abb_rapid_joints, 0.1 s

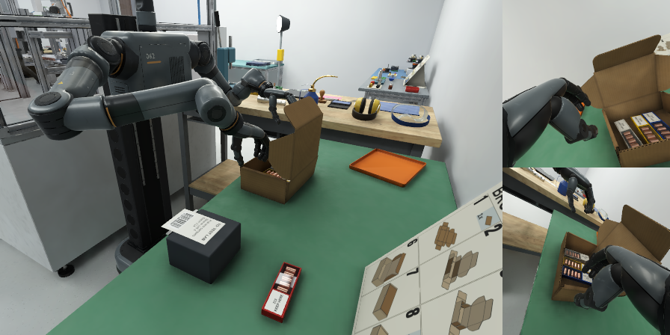R joints 40 59 -38 111 90 -58 -20, 558 -102 941, -1 16 -99, 38 91 14, 44, tips 17 16 124, 26 77 125, 6 77 125, -15 78 121. L joints -2 45 -21 138 2 -56 65, 534 174 993, 47 -32 -83, -89 -15 -44, 40, tips 16 -18 123, 26 -75 125, 6 -75 125, -15 -76 121. Torso joints 638. Base. Camera 948 -728 1275, -47 76 -44, 84 54 3
T_ROB_R: MoveAbsJ [40.5,58.8,-38.4,110.8,90.4,-57.9,-20.5], vmax, fine, tool0;
T_ROB_R: g_MoveTo 44.2;
T_ROB_R: Set_thumb [16.8,16.5,123.6];
T_ROB_R: Set_index [26.3,77.0,124.8];
T_ROB_R: Set_middle [5.6,77.3,124.7];
T_ROB_R: Set_ring [-15.3,77.5,120.9];
T_ROB_L: MoveAbsJ [-2.0,44.6,-20.7,138.0,2.2,-55.8,64.9], vmax, fine, tool0;
T_ROB_L: g_MoveTo 40.4;
T_ROB_L: Set_thumb [16.4,-18.5,123.3];
T_ROB_L: Set_index [26.1,-75.4,124.5];
T_ROB_L: Set_middle [5.6,-75.3,124.5];
T_ROB_L: Set_ring [-15.2,-75.7,121.1];
Set_torso [638.4];
Set_base [0.0,0.0,0.0];

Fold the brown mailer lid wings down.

T_ROB_R: MoveAbsJ [32.6,63.8,-34.1,118.2,85.1,-48.1,-3.4], vmax, fine, tool0;
T_ROB_R: g_MoveTo 44.3;
T_ROB_R: Set_thumb [16.7,17.0,123.4];
T_ROB_R: Set_index [26.6,76.5,124.8];
T_ROB_R: Set_middle [5.6,76.6,124.6];
T_ROB_R: Set_ring [-15.7,76.8,120.9];
T_ROB_L: MoveAbsJ [0.5,42.8,-16.1,133.4,10.6,-54.8,69.3], vmax, fine, tool0;
T_ROB_L: g_MoveTo 41.5;
T_ROB_L: Set_thumb [16.5,-18.1,123.3];
T_ROB_L: Set_index [26.1,-76.1,124.5];
T_ROB_L: Set_middle [5.6,-75.7,124.5];
T_ROB_L: Set_ring [-15.0,-75.5,121.0];
Set_torso [637.4];
